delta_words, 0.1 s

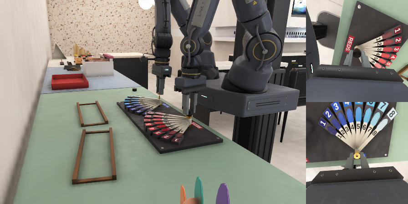R 34 247 1049, -4 100 -2, -37 0 93, 19. L 131 256 800, 0 100 0, -80 0 -60, 24. Base. Camera 330, 0 27 96, 100 -1 0

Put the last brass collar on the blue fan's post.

R down 2 away 1 tipaway 0 close 19 L down 1 away 1 tipaway 0 close 24 B500500500
